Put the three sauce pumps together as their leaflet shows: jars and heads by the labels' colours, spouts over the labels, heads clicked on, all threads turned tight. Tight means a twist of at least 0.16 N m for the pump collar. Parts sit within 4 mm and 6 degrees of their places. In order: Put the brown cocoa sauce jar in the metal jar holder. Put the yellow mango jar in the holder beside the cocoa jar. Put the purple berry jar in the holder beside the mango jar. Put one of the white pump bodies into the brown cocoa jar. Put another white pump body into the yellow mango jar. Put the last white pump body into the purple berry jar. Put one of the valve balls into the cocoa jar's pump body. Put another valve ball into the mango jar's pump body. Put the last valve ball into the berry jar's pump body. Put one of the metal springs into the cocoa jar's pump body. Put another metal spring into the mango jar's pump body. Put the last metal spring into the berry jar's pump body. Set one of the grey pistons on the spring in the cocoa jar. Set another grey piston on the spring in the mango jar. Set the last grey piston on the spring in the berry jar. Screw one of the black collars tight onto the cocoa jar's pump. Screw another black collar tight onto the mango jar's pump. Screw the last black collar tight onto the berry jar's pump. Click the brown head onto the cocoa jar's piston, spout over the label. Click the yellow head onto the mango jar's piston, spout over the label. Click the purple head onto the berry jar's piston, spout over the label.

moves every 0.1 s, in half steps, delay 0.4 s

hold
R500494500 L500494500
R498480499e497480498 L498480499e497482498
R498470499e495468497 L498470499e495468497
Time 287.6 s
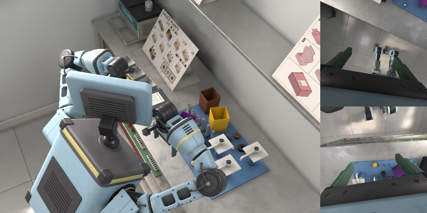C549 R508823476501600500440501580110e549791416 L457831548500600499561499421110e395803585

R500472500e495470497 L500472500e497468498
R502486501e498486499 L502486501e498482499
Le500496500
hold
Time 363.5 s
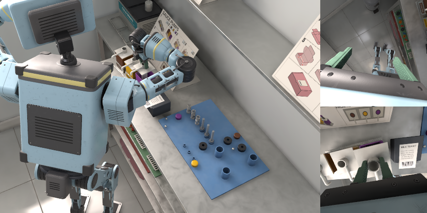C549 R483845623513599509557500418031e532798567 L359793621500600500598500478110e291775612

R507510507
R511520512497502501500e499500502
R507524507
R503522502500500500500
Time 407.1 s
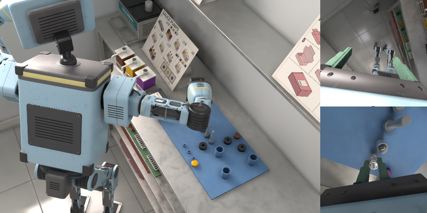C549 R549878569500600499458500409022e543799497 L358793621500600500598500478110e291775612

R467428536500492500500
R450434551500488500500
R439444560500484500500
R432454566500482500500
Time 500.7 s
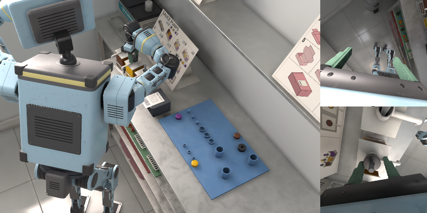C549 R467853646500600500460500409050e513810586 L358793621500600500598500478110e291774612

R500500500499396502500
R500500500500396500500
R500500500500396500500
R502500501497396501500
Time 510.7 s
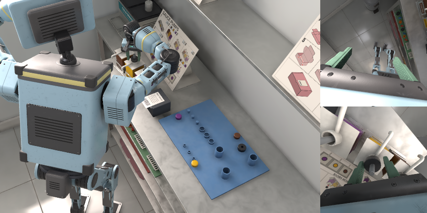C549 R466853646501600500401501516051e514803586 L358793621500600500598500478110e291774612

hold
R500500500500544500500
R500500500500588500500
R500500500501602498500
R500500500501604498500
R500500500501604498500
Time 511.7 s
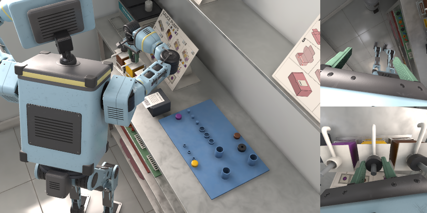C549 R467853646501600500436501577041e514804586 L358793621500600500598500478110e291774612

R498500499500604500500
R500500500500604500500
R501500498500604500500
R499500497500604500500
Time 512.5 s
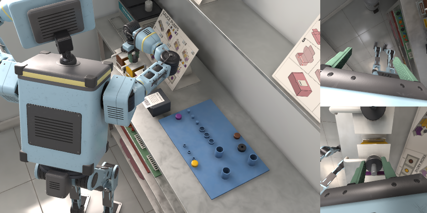C549 R467853646500600500577500564041e514805586 L358793621500600500598500478110e291774612

R499502497500604500500
R498502499500604500500
R498502499500604500500
R498502499500602500500
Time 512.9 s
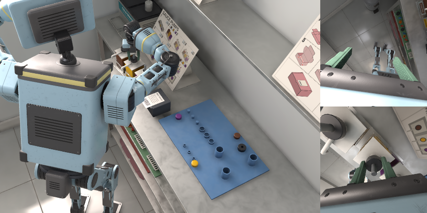C549 R467853646501600500600499492040e513807586 L358793621500600500598500478110e291774612

R498502499500602500500
R498502499500604500500
R498502499500604500500
R498502499499604502500
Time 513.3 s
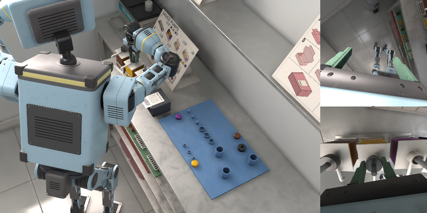C549 R467853646500600500564500423040e513808586 L359793621500600500598500478110e291774612

R497502498497596501500e496502502
R496502499497560501500
R496502499
hold
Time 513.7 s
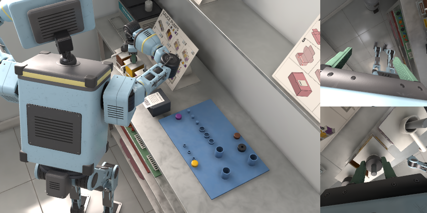C549 R467853646501600501491501400040e513809586 L358793621500600500598500478110e291774612

hold
R497502498499500502510
hold
hold
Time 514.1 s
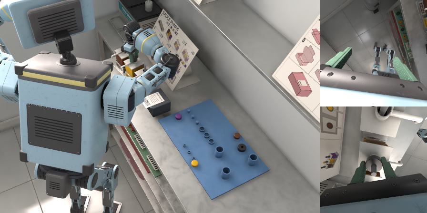C549 R467853646501600500448501415040e513810586 L359793621500600500598500478110e291774612

hold
R502500501500476500500
R500500500500434500500
R500500500497406501500
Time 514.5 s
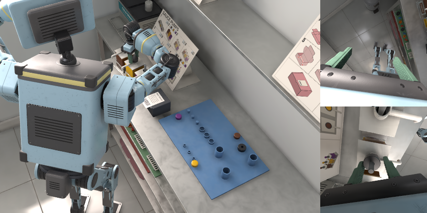C549 R466853646501600500447500415050e513810586 L358793621500600500598500478110e291774612

R500500500497398501500
R499500502500396500500
R500500500500396500500
R500500500499398502500
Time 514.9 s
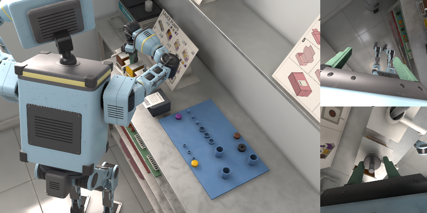C549 R467854646500600500478500403050e513809586 L358793621500600500598500478110e291774612

R500500500499398502500
R502500501500398500500
R502500501500398500500
R500500500500396500500
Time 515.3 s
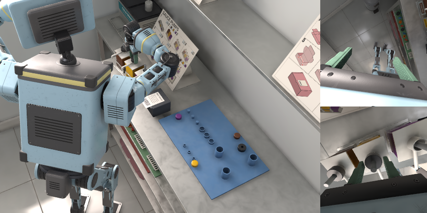C549 R466853646501600500553499415050e513808586 L358793621500600500598500478110e291774612

R500500500500396500500
R500500500497398501500
R500500500497398501500
R500500500500396500500
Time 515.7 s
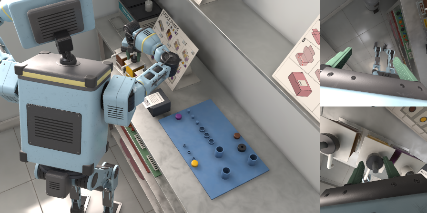C549 R467854646500600500597500476050e513807586 L358793621500600500598500478110e291774612

R500500500500396500500
R500500500499398502500
R500500500499398502500
R500500500500398500500
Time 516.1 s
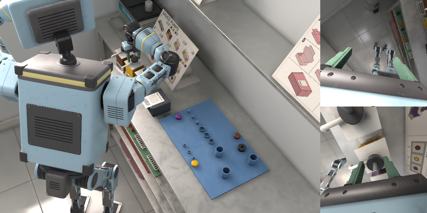C549 R467854646500600499585500552050e513806586 L358793621500600500598500478110e291774612

R500500500498396499500e500488500
R500500500498396499500
R500498500499398502500
R501502498499398502500
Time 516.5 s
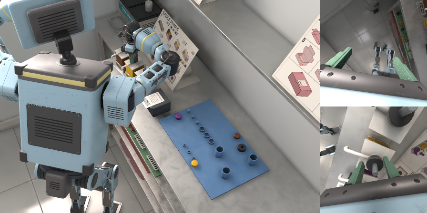C549 R467854646500600500524500597050e514805586 L358793621500600500598500478110e291774612

R500500500499398502500
R500500500498396499500
R500500500498396499500
R500500500500398500500
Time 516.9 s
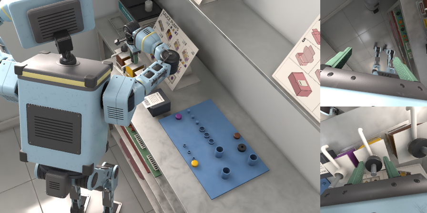C549 R467853646500600500449500586050e514804586 L358793621500600500598500478110e291774612

R500500500499398502500
R500500500497420501500
R500500500500462500500
hold
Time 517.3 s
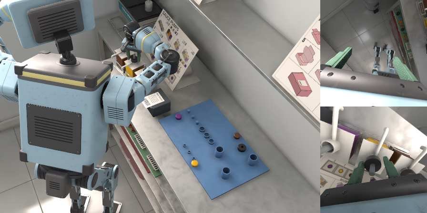C549 R467854646501600500403501525050e514803586 L358793621500600500598500478110e291774612

R500500500500500500500
R500500500500500500482
hold
hold
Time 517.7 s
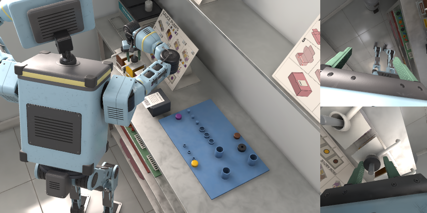C549 R467854646500600500402500479050e514803586 L358793621500600500598500478110e291774612

hold
hold
hold
R498500499500544500500
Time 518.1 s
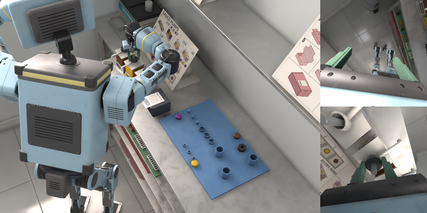C549 R467853646500600500402500479041e514803586 L359793621500600500598500478110e291774612

R498500499500588500500
R500500500500602500500
R500500500500602500500e499498502
R500500500500604500500
R500500500500604500500
R500502500501604498500
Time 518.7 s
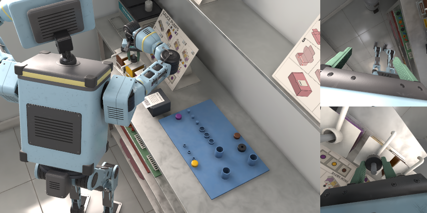C549 R467853646500600500402500521041e514803586 L358793621500600500598500478110e291774612

R498502499501604498500
R498500499500602500500
R500502500500602500500
R499502497500604500500
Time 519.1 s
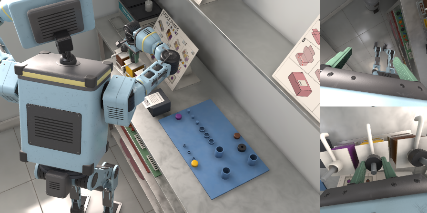C549 R467853646500600500445500584041e514804586 L358793621500600500598500478110e291774612

R499500497500604500500e500498500
R499500497499604502500
R498500499499604502500
R498500499499602502500
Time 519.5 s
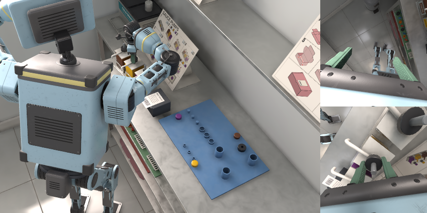C549 R467854646500600501520499598041e514805586 L359793621500600500598500478110e291774612

R497500498500602500500
R497500498500604500500
R497502498499604502500
R498502499499604502500
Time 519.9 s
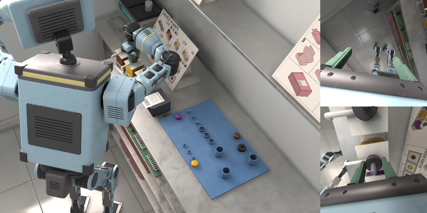C549 R467854646501600501584499555041e514805586 L359793621500600500598500478110e291774612

R498500499499602502500
R498500499502602501500e500500500
R498500499502604501500
R497500501502604501500
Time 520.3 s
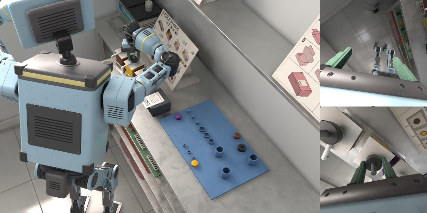C549 R467854646501600500598499480041e513807586 L359793621500600500598500478110e291774612

R497500501500604500500
R498500499500604500500
R498502499500598500500
R498502499499562502500
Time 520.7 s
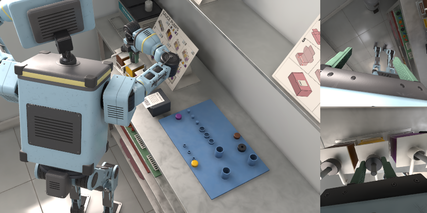C549 R467854646501600500555500417041e513808586 L359793621500600500598500478110e291774612

hold
hold
R501502498498504499500
hold
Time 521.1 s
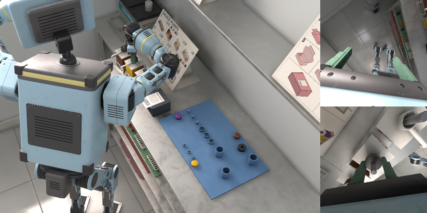C549 R466854646500600500488500401041e513809586 L358793621500600500598500478110e291774612

hold
R501502498498498499500
R502502497498494499511
R501500498498494499500
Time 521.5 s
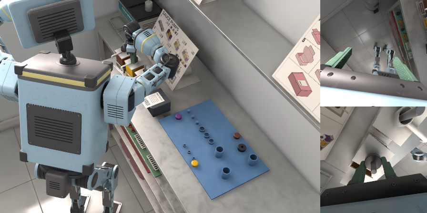C549 R466854646500600500484500401041e513810586 L358793621500600500598500478110e291774612

hold
hold
hold
hold
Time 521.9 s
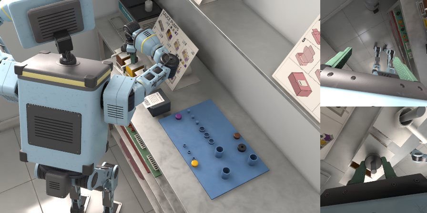C549 R466854646500600500487500401041e513810586 L358793621500600500598500478110e291774612

hold
R500500500
hold
hold
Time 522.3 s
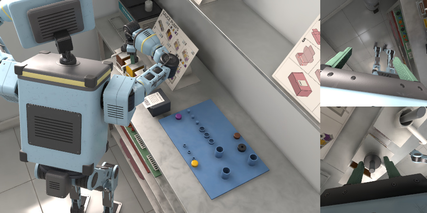C549 R466854646500600499487499401052e513810586 L358793621500600500598500478110e291774612

R502474501
R502446501
R500428500
R503426495500498500500e506446502
R517432485500494500500e519440489
R534444470500488500500e536448471
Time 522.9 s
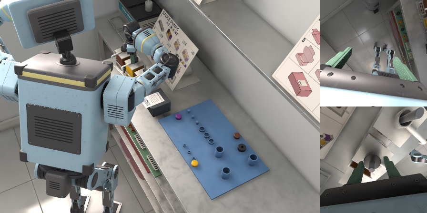C549 R467852646501600499487499401052e513809586 L358793621500600500598500478110e291774612

R556462451500480500500e556462448
R571482437499474502508e566484433
R578498429499470502500e568502423
R579510428497470501500e563512419
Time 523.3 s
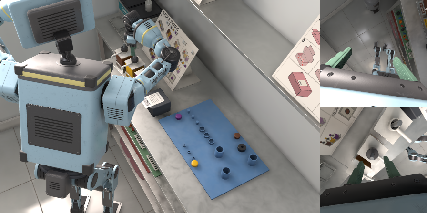C549 R468836645501600500489500401052e514798586 L358793621500600500598500478110e291774612

R579516428497470501500e557510413
R578518429500470500500
R578520429500472500500
R579524428497472501500
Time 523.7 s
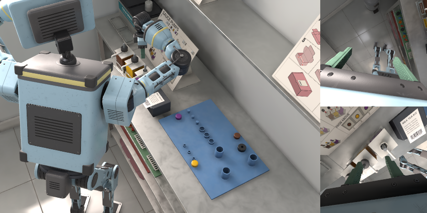C549 R482831632500600501508501400060e528794573 L358793621500600500598500478110e291774612

R578522429498470499500
R578522429500470500500
R578522429500472500500
R578522429498472499500
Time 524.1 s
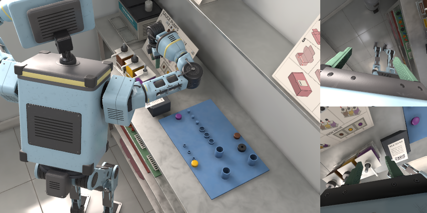C549 R500835616500600500530500405060e540796553 L358793621500600500598500478110e291774612

R578522429497470501500
R578522429499470502500
R579522428500472500500
R579522428500472500500
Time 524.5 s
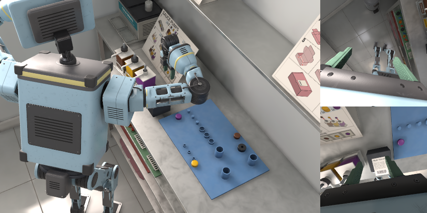C549 R517840601500600500550500414060e546798530 L358793621500600500598500478110e291774612

R578524429500470500500
R578522429500470500500e483494428
R578522429498470499500e482500437
R578522429500470500500
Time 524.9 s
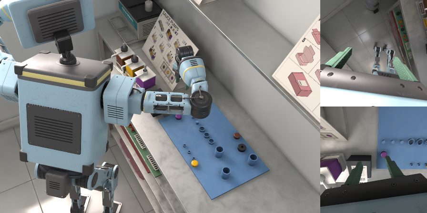C549 R535845585500600500568500427060e546797510 L358793621500600500598500478110e291774612

R578522429500470500500
R577524427498470499500
R578522429498470499500
R578522429500470500500e486500471
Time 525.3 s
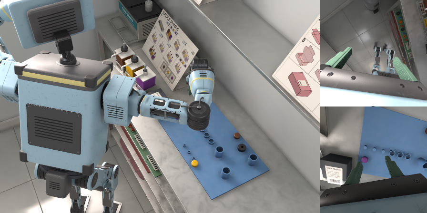C549 R552850570500600500583500444060e542795494 L358793621500600500598500478110e291774612

R578524429500470500500e488502478
R578522429500472500500e493506486
R578524429498472499500
R578528429498470499500
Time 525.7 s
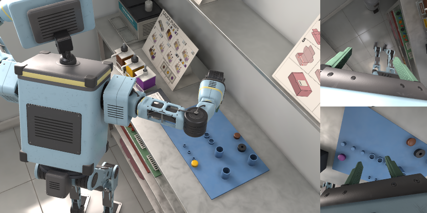C549 R569855554500600500593500464060e538793485 L358793621500600500598500478110e291774612

R575534430500470500500
R573538433500472500500
R567548439498474499500
R559556448500478500500
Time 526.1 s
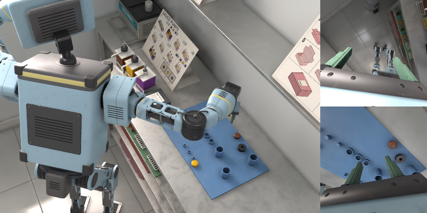C549 R587861539500600500599500485060e537794482 L358793621500600500598500478110e291774612

R540554464500484500500
R521546483e507516522
R506528494499496497500
hold
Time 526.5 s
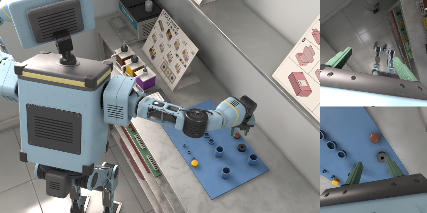C549 R603869524500600500600500506060e539795487 L358793621500600500598500478110e291774612

hold
R500500500
R500504500
R500522500
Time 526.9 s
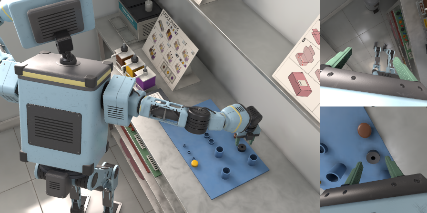C549 R609879519500600500599500513060e541799492 L359793621500600500598500478110e291774612

R502538501
R502540501500498500500
R502534501
R501520498500500500500
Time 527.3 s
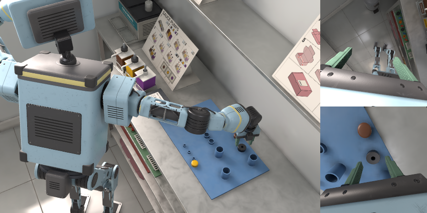C549 R609879519500600500599500514060e541799492 L358793621500600500598500478110e291774612

hold
R500500500
R499500502500500500460
R500500500500500500460
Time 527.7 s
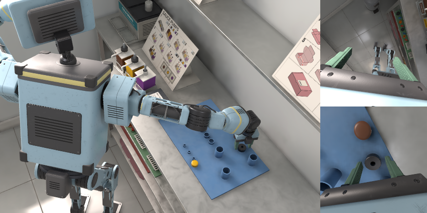C549 R609888520500600500599500514060e543800497 L359793621500600500598500478110e291774612

R500500500500500500460
R500500500500500500460
hold
hold
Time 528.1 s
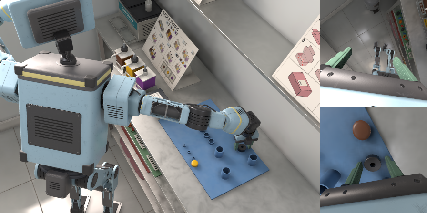C549 R609888519500600500599500514054e543800497 L358793621500600500598500478110e291774612

R498474503500498500500
R492446509500496500500
R473430523502488501500
R456426538502480501500e481484449
R441432550499472502500e481488456
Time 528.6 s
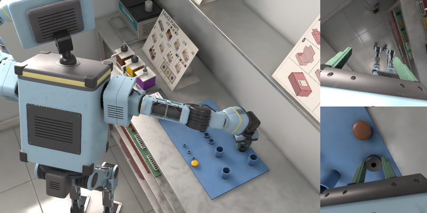C549 R609888519500600500599500514040e543800497 L358793621500600500598500478110e291774612

R431444560499466502500e483492465
R425456566499464502500
R424464567502464501500
R421472565501464503500
